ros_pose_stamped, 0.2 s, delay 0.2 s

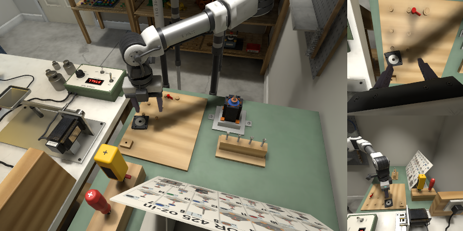R 705 14 96, 0 1 -100, -27 96 1, 66. Base. Camera 1103 255 612, -58 -23 -78, -29 96 -7
pose: {position: {x: 0.7047, y: 0.0139, z: 0.0958}, orientation: {x: 0.137, y: -0.991, z: -0.005, w: 0.001}}
gripper: {position: 0.0660}
base: {forward: 0.0000, left: 0.0000, turn_left: 0.000}

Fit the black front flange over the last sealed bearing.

pose: {position: {x: 0.7186, y: -0.0267, z: 0.0644}, orientation: {x: 0.101, y: -0.995, z: -0.004, w: 0.000}}
base: {forward: -0.0001, left: 0.0000, turn_left: 0.000}
